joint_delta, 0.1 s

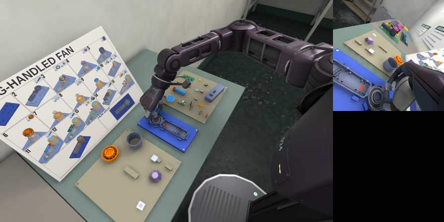R joints 75 48 -84 103 93 -52 -24, 483 -79 49, 1 1 -100, 29 96 1, 7, tips 14 25 91, 15 51 92, 5 38 52, -9 35 47, -18 35 43. Torso joints 596. Base. Camera 278 238 561, 27 -55 -79, -91 -42 -2

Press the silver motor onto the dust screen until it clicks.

R491506501491505502481493t500506498i501494497m500500500r500500500l500500500 B500500500
